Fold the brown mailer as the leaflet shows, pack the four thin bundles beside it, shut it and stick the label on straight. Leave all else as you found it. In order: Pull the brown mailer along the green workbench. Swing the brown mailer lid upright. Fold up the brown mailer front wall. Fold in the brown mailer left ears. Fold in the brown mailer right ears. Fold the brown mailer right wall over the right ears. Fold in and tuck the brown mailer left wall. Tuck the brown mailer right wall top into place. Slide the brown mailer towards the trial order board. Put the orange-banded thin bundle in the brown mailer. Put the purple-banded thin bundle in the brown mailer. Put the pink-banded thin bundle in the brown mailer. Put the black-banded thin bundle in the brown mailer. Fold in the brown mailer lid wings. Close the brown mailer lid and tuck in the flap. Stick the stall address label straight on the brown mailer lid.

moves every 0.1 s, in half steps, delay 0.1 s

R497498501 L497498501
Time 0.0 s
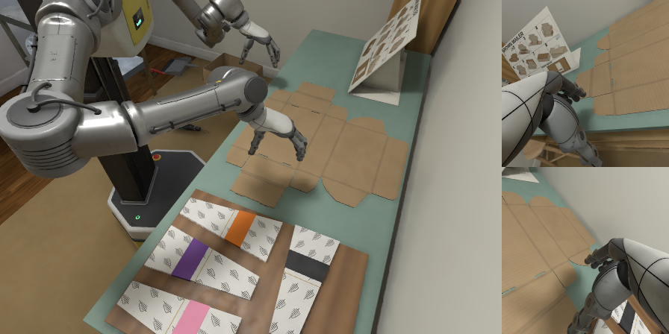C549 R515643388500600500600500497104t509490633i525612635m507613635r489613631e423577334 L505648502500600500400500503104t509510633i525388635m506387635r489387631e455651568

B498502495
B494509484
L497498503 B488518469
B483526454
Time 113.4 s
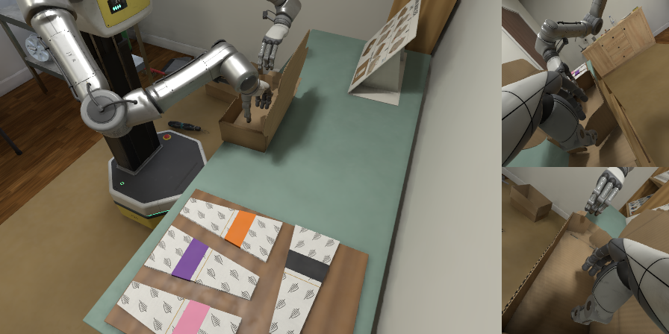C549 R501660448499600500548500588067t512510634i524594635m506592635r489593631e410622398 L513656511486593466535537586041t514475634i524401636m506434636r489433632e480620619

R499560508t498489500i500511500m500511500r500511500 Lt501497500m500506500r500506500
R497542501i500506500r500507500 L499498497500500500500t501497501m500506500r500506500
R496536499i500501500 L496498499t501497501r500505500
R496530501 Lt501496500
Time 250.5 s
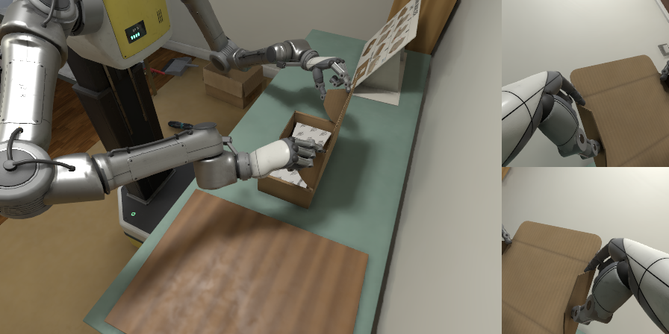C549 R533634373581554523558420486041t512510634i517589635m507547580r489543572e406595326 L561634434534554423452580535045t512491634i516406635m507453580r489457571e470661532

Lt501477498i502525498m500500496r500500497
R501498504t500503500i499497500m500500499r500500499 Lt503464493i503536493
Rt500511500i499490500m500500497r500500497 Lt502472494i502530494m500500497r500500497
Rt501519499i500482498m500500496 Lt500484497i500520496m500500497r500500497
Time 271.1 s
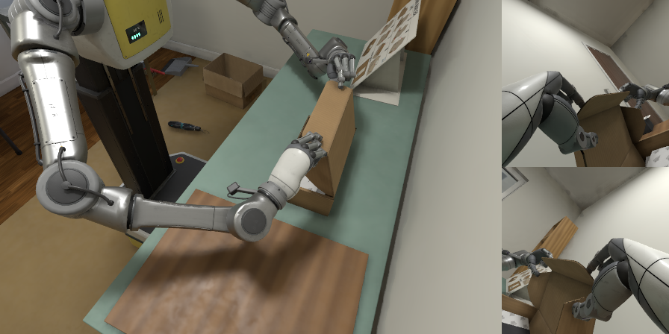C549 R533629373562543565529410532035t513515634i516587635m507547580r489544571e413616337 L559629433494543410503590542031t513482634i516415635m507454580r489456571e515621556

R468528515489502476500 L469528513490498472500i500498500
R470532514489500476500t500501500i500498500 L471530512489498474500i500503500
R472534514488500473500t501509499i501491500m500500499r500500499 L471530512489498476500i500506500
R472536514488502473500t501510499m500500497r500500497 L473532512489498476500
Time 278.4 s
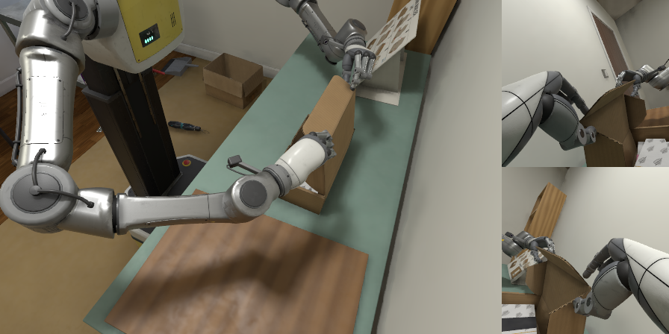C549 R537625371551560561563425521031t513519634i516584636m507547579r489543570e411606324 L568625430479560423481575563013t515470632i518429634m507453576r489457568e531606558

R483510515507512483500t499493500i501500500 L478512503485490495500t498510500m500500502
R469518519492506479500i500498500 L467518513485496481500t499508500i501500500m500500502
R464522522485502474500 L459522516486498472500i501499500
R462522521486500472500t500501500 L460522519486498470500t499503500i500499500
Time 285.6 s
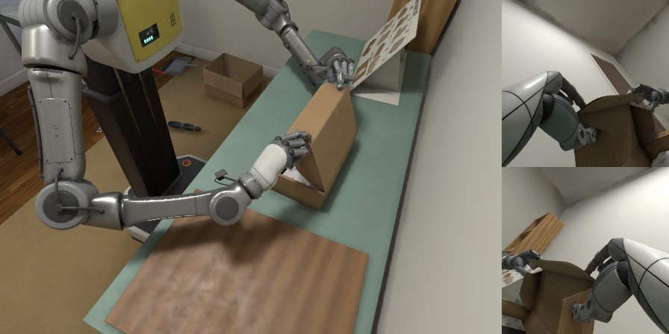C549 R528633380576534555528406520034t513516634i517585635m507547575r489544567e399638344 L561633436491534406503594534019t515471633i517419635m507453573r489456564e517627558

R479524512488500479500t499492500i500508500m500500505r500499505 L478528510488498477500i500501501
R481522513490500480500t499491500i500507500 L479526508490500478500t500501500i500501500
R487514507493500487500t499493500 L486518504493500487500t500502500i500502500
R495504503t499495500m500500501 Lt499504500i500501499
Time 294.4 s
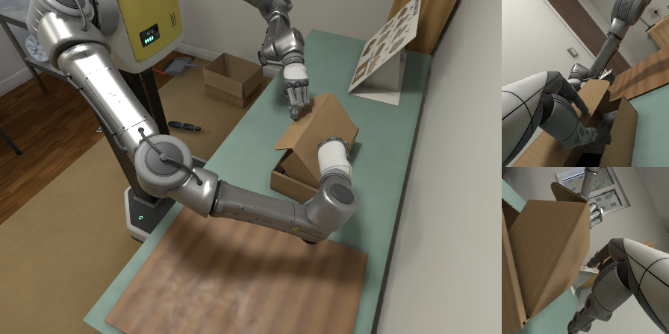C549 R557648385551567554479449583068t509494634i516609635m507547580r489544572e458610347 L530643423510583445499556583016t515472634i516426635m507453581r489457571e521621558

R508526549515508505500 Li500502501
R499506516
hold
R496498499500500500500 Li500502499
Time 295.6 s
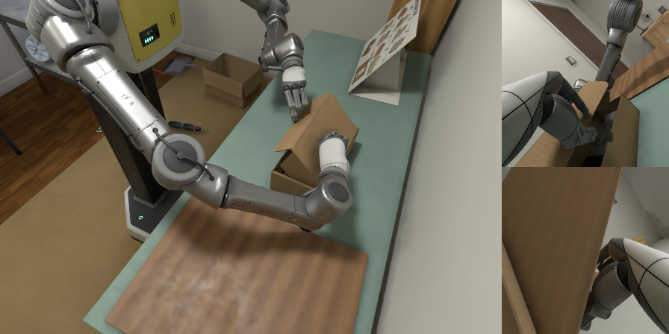C549 R559655397551562560484438577069t509493634i516608635m507547580r489544572e459618355 L530645423516578439510560580014t515471634i516428636m507453581r489457571e519624559

Rt500503501i501499501r500500499 L506516495489506482500
Rt500507502i501494502m500500498r500500497 L508516494489504482500
Rt500511502i501491502m500500496 L511516493487504481500
Rt500509502r500500497 L511516493488504479500i499501500
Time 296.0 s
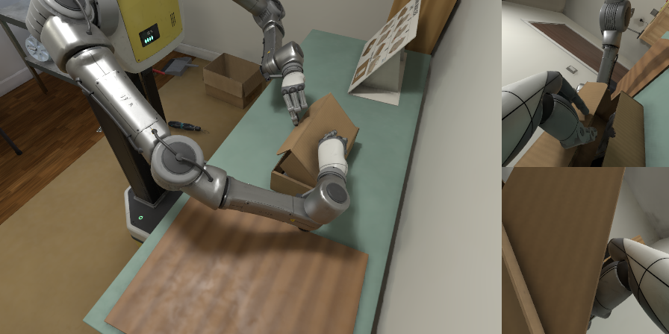C549 R559655397551562560484438577068t509493634i516607636m507547580r489544571e459619355 L532648422524570433522564574014t515471634i517429635m507453581r489457571e515629560

Rt500508501i500495501m500500497r500500497 L506510494499494483500
Rt499506501m500500497r500500497 L501504492514484490500t500499500i500501500
Rt499502500i500499500m500500497r500500497 L498500493519480493500
Rt499499500i501502500m500500497r500501497 L498498493521480494500t500498500i500502500
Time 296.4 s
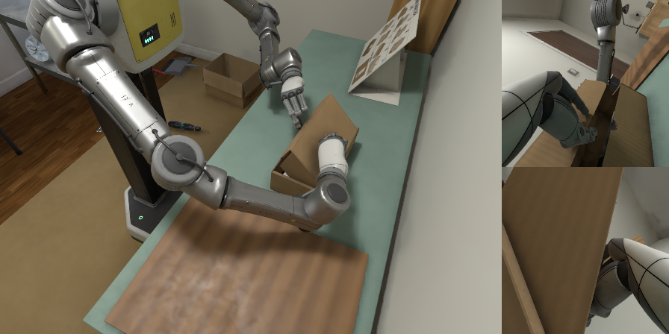C549 R559655397551562560484438577058t510500635i516601637m507547575r489544567e459619355 L534650420534566433527561574013t515471634i516429636m507453581r489457571e510634557

R495502503498498499500t499497499i501504499m500501497 L498498493523480495500t500496499i500505499m500500499
R495502503496496499500t499497499m500500499r500501500 L498500493523478495500t501492498i501509498m500500497r500499497e517502466
Rt499497499i500504499m500500502r500500502 L498498493523476493500t500499500i500501500m500499500r500499500
R495502503498498499500t499499500i501503500 L498498493525476493500t499502501r500500501
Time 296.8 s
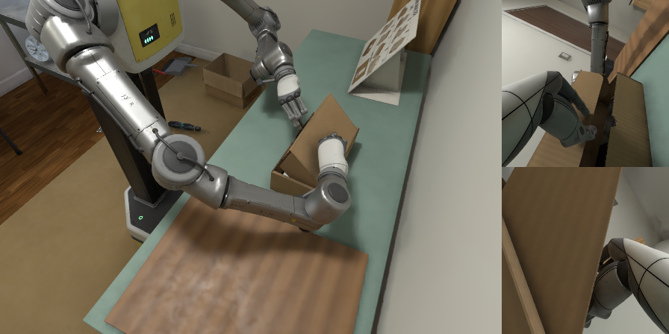C549 R559655397550562560483439577060t510498635i515602637m507548571r489545564e460618355 L534650420546574450517548586007t516466634i517433635m507453579r489456571e512636552

R495502503494498498500t499500500i501503499 L498496493527476494500i499494501
R494502505492496498500i502502500 L498496493525476493500i499494501
Rt499500500i502503500m500500501 L497496495516486497500i499494501
Rt500498500m500500502r500499501 Li498494502
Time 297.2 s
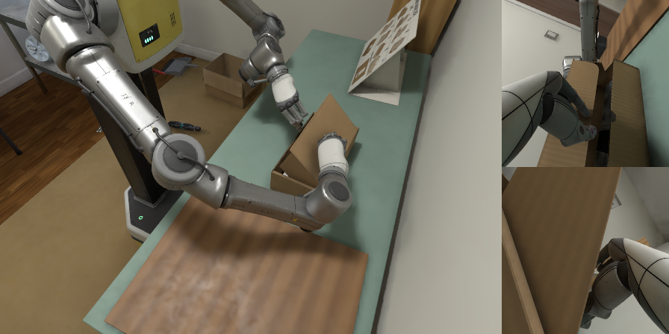C549 R559656397550563559481442579063t510497635i513604636m507547574r489545566e460617355 L534650419557578474502530595009t515468635i517433635m507452580r489456571e515638540

Ri503503500r500499502 Li498493502
Rt500502500i503500500 Li498493502
Rt500508501i503495501m500500499r500501500 Li498493501
R494502506496496499500t500507501r500501499 L500500500498500499500
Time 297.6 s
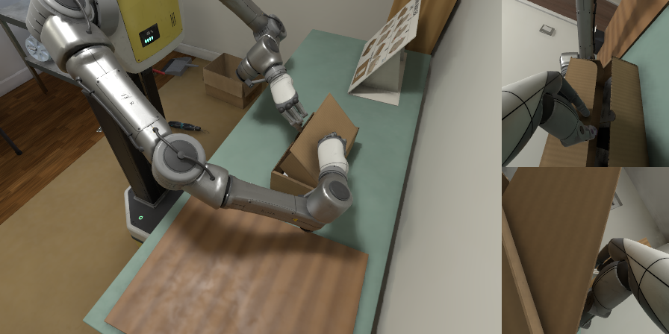C549 R559656397550563559481442579064t510496635i513604636m507547576r489544567e460617355 L534650419557579477501527596010t515468635i516432635m507452580r489456572e516637539

R491504508489492496500t499501500i503499501m500500501r500500501 L499508502494502500500i498492501
R491508508483490495500t499494499i504504500m500500504r500499503 L497512501491504501500
R491510508483492493500t499492498i504507499m500500505r500499504 L497510503492504499500
R491508508487492494500i505507499 L497508503494504500500
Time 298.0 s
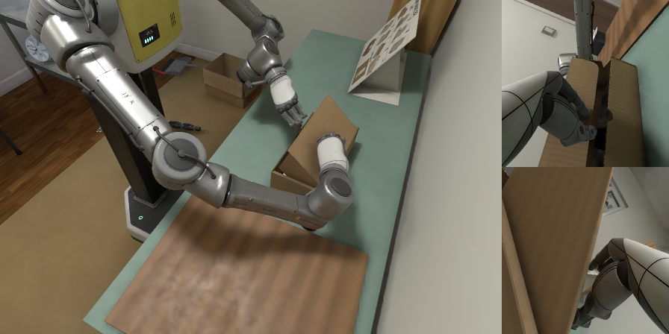C549 R558656397549566557477447582061t510499635i512604636m507547577r489544568e461616354 L534652420556578474502531595010t515468635i516431635m507452580r489456572e514639541

R491508508487492496500i506506499 L497508503i499493501
R493506508487492496500t500498500i507504500r500500501 L497506503
R494506506487494496500i508504500 L495506503i499493501
R494508506489494496500i509503500 L495504503498500499500
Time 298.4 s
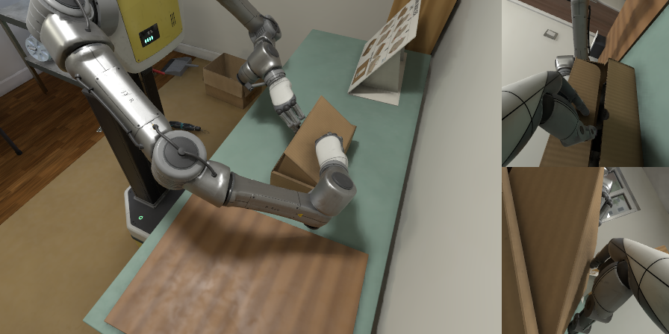C549 R558657397549568554472454584070t509492633i512610634m507547580r489543571e461614353 L533654420556578471503533594011t515468635i517430635m507452580r489456572e511640543

Ri509502500
Ri509501501 L500498500i498494501
Ri510502500
Ri510502500
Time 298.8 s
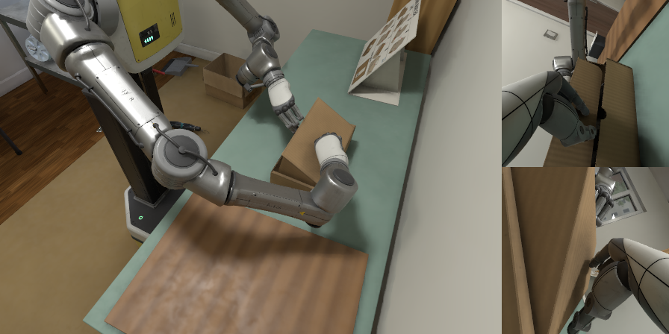C549 R558657398549570552470457585071t509492634i514610634m507547580r489543571e461613353 L532655421556578471503533594011t515468635i517430636m507452580r489456572e510641544

R494506506494496498500 L498496499
R490506512493492496500i510500501 L495496503501498498500
R487508515491490495500 L492494504501494498500
R489508513489490496500 L491494503500494500500i498495501
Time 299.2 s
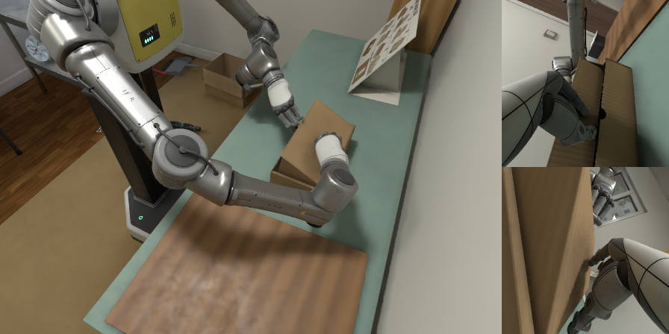C549 R558658398549570552469458585072t509492634i516612634m507547580r489543571e462613353 L532655421556578471503533594011t515468635i516430636m507452580r489456572e510641544

R491508510489492496500i509498502 L493494502500496500500
R494508506490494497500i509497502
hold
Ri509497502 Li498494500
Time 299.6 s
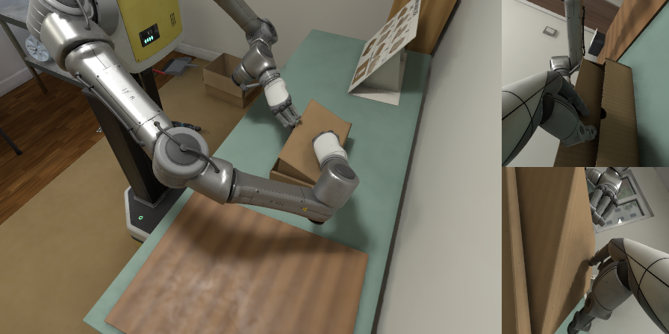C549 R557658399548571551465462585072t509492634i516613634m507547580r489543571e462612353 L530655422557578474500532595011t515468635i516430636m507452580r489456572e508643543

hold
R492510506i503497501 L497494503
R491510510494494498500t500505501i501495502r500500499 L488490511
R489510513492492498500t500501500i501497501r500500499 L483488520
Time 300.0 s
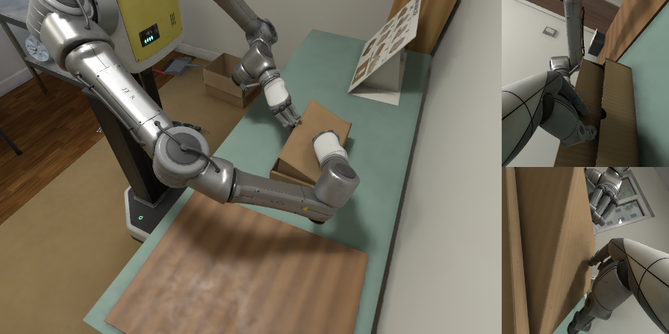C549 R557658399548571552465462585072t509492634i516613634m507547580r489543571e462612353 L530655422557578474500532595011t515468635i516431635m507452580r489456572e508643543

R492508512491494495500t500499500r500499500 L480488523
R495508509485494493500i505500500r500500501 L486484525501502504500
R496510507480494490500i505501501 L499478531506506514500i499500501
R496514505476496488500i505499501 L510472535509512524500i500504500
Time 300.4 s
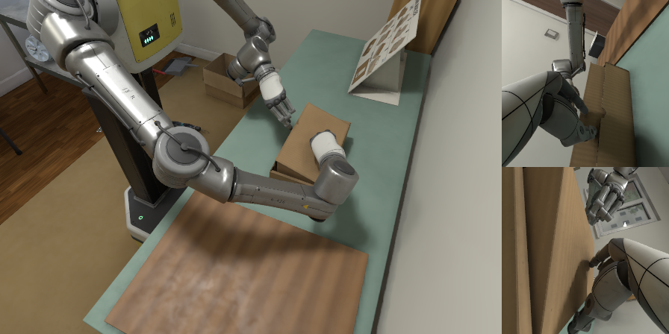C549 R556659401547572550460467586070t509492634i514610634m507547580r489543571e463611353 L526652427556579474500532595014t515468635i515425636m507452580r489456572e507642547

R496514505475496486500 L511470537510514528500i501505500
R496510505477496486500i504499501 L513468538510514528500i501504499
L518470535511514526500
Ri505498501 L530472532511512526500
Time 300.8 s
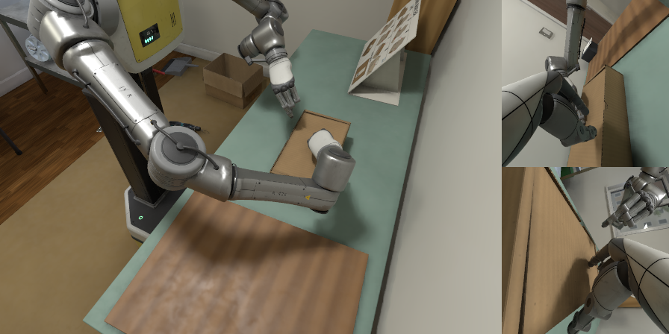C549 R556661401553575540456485588071t509492634i515611634m507547580r489543572e461608349 L528647435538589476503525597012t515468635i516429636m507452580r489456572e519625556

L550476528508512528500
R497508501i506498501 L568476524506510527500
L581478522506508527500
Ri507497501 L590480522505508525500
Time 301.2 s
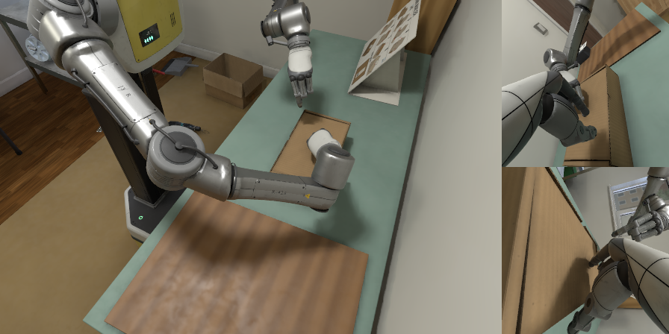C549 R556661401553575540456485588071t509492634i514611634m507547580r489543572e461608349 L538642441518596479507519598011t515468635i517430635m507452580r489456572e529603563

Ri507496502 L594478521505508525500
Ri507494502 L577480516504506520500
Ri507493503 L538486506501502511500
Ri507491503
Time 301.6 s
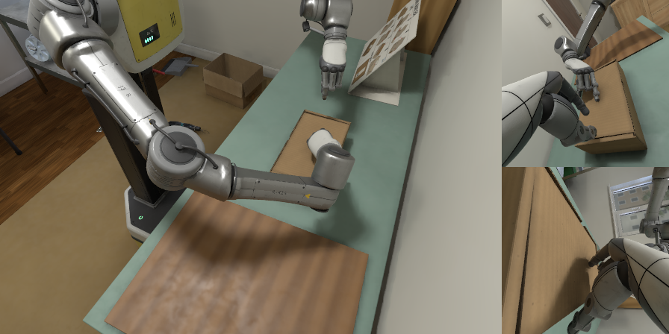C549 R556661401553575540456485588071t509492634i515611634m507547580r489543572e461608349 L556639445500598483510517598011t515468635i517430635m507452580r489456572e536584562

Ri507490503 L497498501
Ri507489503
R498502499i507489503
R498482499i507488503
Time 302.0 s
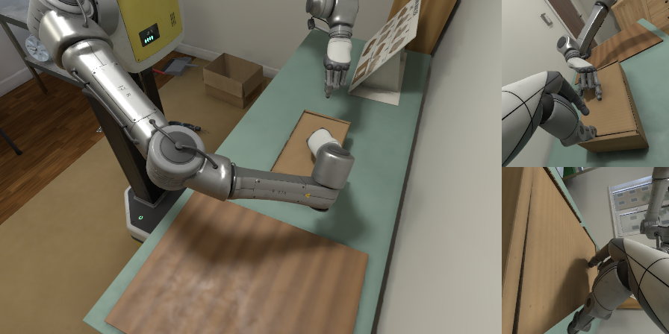C549 R555661402553575540455485588070t509492634i515609635m507547580r489543572e461608349 L557638446498598482510518598011t515468635i517430635m507452580r489456572e536583562

R498464499i507488503
R497450497i504491502
R496452501i497506499
R496472501i494512497
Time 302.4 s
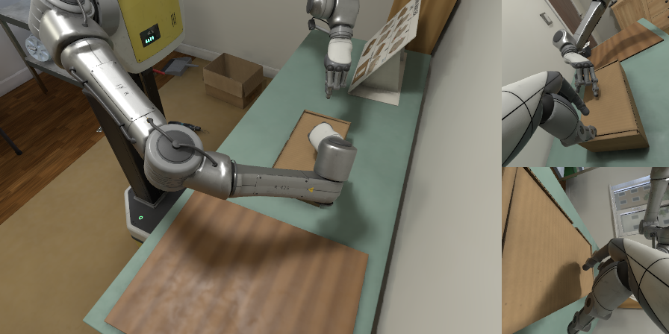C549 R556655401553575538456486589064t509492634i523597638m507547580r489543572e461604346 L558638445498598483510518598011t515468635i517430635m507452580r489456572e536583562

Ri494512497
R498500499500500500500
hold
hold
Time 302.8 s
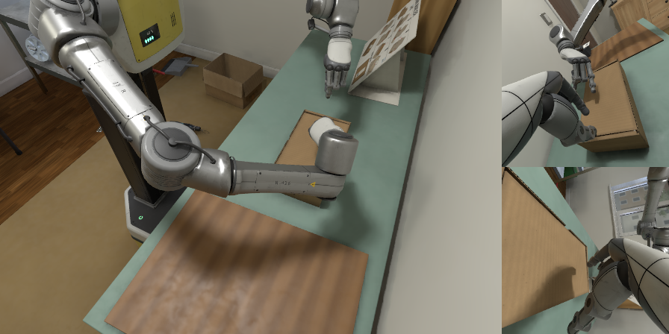C549 R555651401553576538455487589070t509492634i517610635m507547580r489543572e460602345 L558638445498598483510518598011t515468635i517430635m507452580r489456572e536583562

hold
hold
R496496499
hold
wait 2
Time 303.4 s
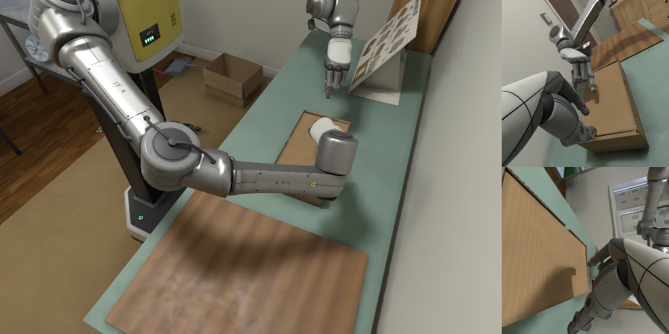C549 R555651401553576538455487589071t509492634i517610635m507547580r489543572e460602345 L558638445498598483510518598011t515468635i517430635m507452580r489456572e536583562

hold
Ri502501500m499500509r500499503
Rt500499500i505502500m498509531r500497519
Rt500498500i507502500m499538550r498521549
Ri506501500m500555542r498557555
Rm501549522r498571536
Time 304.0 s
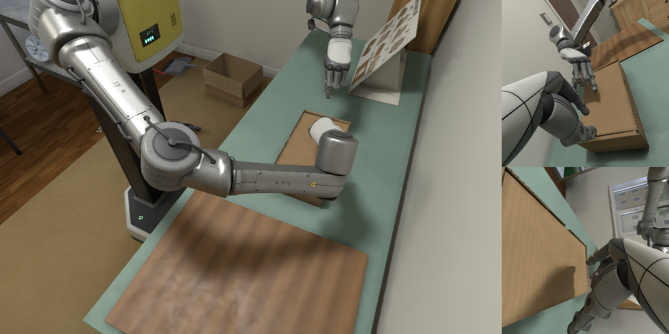C549 R555651401553576538455487589083t509491633i523612635m504568624r488549609e460602345 L558638445498598483510518598011t515468635i517430635m507452580r489456572e536583562

Rm502528504r501544511
Rm501515501r502518499
Rr501507499
hold
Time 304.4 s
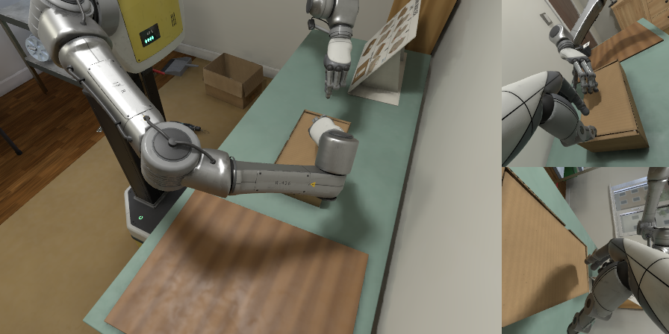C549 R555651401553576538455487589104t509490633i525612635m507610635r488608632e460602345 L558638445498598483510518598011t515468635i517430635m507452580r489456572e536583562

Rt500502501i500499501m500499500r500501499
R492494493503510505500t501506501i500495501m500495500r500495500
R485490483507524511500t501509501i500492501m500492500r500491500
R481486475511532512500t502509500i500491500m500490500r500490500
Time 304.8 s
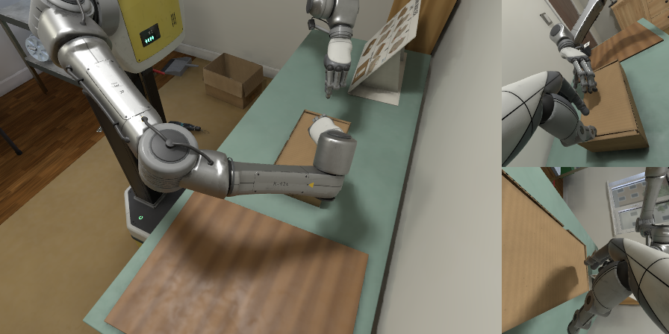C549 R555651400553577536461484591098t509493634i524607637m507609635r488609631e459602344 L558638446498598483510518598011t515468635i517430635m507452580r489456572e536583562

R479484474511532512500m500489500r500489500
R479484474510532514500m500489500r500490500
R481484475510532514500t501503499i500497499m500489500r500489500
R481486475510534514500t501506500i500493499m500489500r500489500
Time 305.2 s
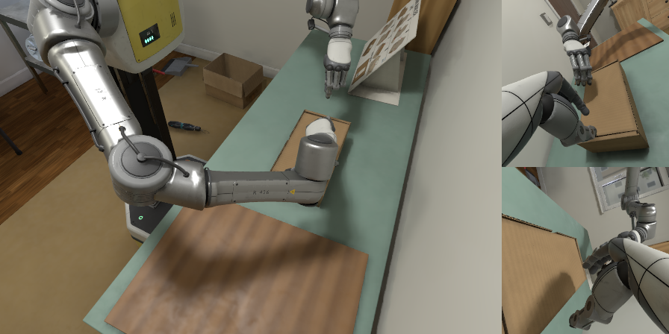C549 R551648394553580528487475596080t511502634i524600636m507595635r488595632e450602337 L557638445498598483510518598011t515468635i517430635m507452580r489456572e536583562

R481486475512532514500t502509500i500490500m500489500r500489500
R481486475513532512500t502510500i500490500m500495500r500495500
R481486475511532512500t502511500i500490500m500495500r500495500
R481484475510532514500t501505500i500495500m500499500
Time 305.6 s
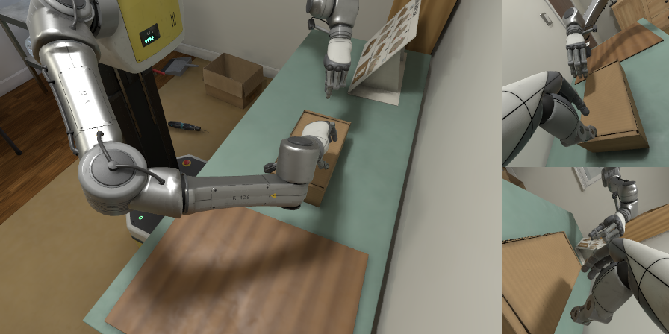C549 R547645388551583522515466593058t512512634i524588636m506584635r488584632e440600330 L558638445498598483510518598011t515468635i517430635m507452580r489456572e536583562

R483484476510532514500t500511499i500494499m500494499
R483484476510532514500t500499500i500498500m500499500
R483484476510532514500t500502500i500497500
R481486475510532514500t500507500i500496500m500499500
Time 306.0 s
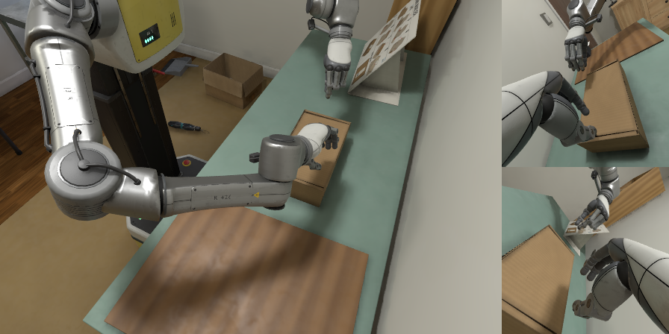C549 R543642383546587517541462583046t513519634i524582635m506580635r488582632e433595325 L558638445498598483510518598011t515468635i517430635m507452580r489456572e536583562

R481486475510532514500t500500501i501500500m500501500
R483484476508532513500t500501500i501500500
R483484476508532513500t500498500i500501500m500501500
R483484476510532514500
